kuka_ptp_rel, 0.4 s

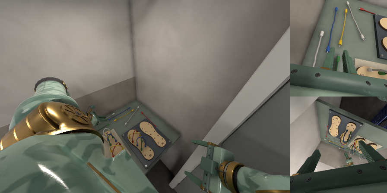R joints 75 32 -90 134 71 -68 7, 310 37 306, 18 63 -76, -83 -32 -46, 100. L joints 29 85 -117 72 -88 -58 34, 203 641 74, 74 -4 -68, -6 -100 0, 22. Torso joints 462. Base. Head 46 39. Camera 90 62 707, 54 56 -63, 72 -70 0

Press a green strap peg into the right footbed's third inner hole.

L: PTP_REL {A1 -2.29, A2 -4.04, A3 -0.40, A4 -4.69, A5 2.76, A6 -2.48, A7 1.47}
